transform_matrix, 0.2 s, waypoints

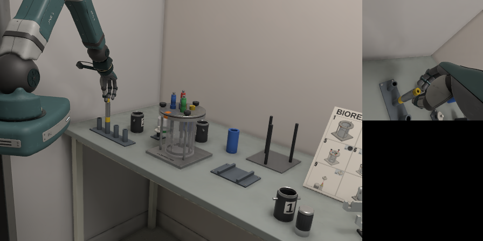R 167 555 166, 0 1 -100, 22 98 1, 28, tips 15 25 124, 24 68 125, 6 69 126. Base. Camera 533 -933 596, -4 95 -32, 100 6 7
matrix: -0.977 0.215 0.002 0.167 0.215 0.977 0.007 0.555 0.000 0.007 -1.000 0.166; gripper: 0.028; thumb: 0.015 0.025 0.124; index: 0.024 0.068 0.125; middle: 0.006 0.069 0.126
base: 0.000 0.000 0.000

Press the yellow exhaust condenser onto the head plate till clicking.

matrix: -0.977 0.212 0.002 0.164 0.212 0.977 0.008 0.556 0.000 0.008 -1.000 0.147; index: 0.024 0.069 0.125; middle: 0.005 0.069 0.126
